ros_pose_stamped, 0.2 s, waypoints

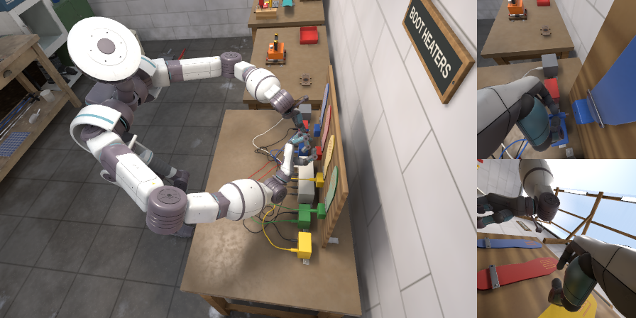R 921 -117 314, 91 38 15, -36 59 73, 11, tips 24 36 134, 26 80 135, 9 55 93. L 894 119 144, 47 -34 -82, 9 -90 42, 0, tips 25 -42 133, 28 -68 136, 9 -56 78. Base. Camera 802 -835 1127, -17 60 -78, 98 14 -11
right_pose: {position: {x: 0.9212, y: -0.1167, z: 0.3142}, orientation: {x: 0.140, y: 0.639, z: 0.433, w: 0.620}}
right_gripper: {position: 0.0114}
right_thumb: {thumb_x: 0.0240, thumb_y: 0.0358, thumb_z: 0.1338}
right_index: {index_x: 0.0262, index_y: 0.0804, index_z: 0.1350}
right_middle: {middle_x: 0.0088, middle_y: 0.0547, middle_z: 0.0925}
left_pose: {position: {x: 0.8943, y: 0.1195, z: 0.1444}, orientation: {x: 0.948, y: 0.096, z: 0.227, w: 0.200}}
left_gripper: {position: 0.0000}
left_thumb: {thumb_x: 0.0249, thumb_y: -0.0416, thumb_z: 0.1332}
left_index: {index_x: 0.0275, index_y: -0.0677, index_z: 0.1361}
left_middle: {middle_x: 0.0088, middle_y: -0.0557, middle_z: 0.0782}
base: {forward: 0.0000, left: 0.0000, turn_left: 0.000}

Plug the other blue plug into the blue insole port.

right_pose: {position: {x: 0.9213, y: -0.1168, z: 0.3140}, orientation: {x: 0.140, y: 0.639, z: 0.434, w: 0.620}}
right_thumb: {thumb_x: 0.0241, thumb_y: 0.0359, thumb_z: 0.1338}
right_index: {index_x: 0.0262, index_y: 0.0804, index_z: 0.1349}
right_middle: {middle_x: 0.0088, middle_y: 0.0547, middle_z: 0.0926}
left_pose: {position: {x: 0.9014, y: 0.1195, z: 0.1450}, orientation: {x: 0.955, y: 0.089, z: 0.200, w: 0.200}}
left_thumb: {thumb_x: 0.0258, thumb_y: -0.0478, thumb_z: 0.1302}
left_index: {index_x: 0.0285, index_y: -0.0624, index_z: 0.1335}
left_middle: {middle_x: 0.0088, middle_y: -0.0557, middle_z: 0.0781}
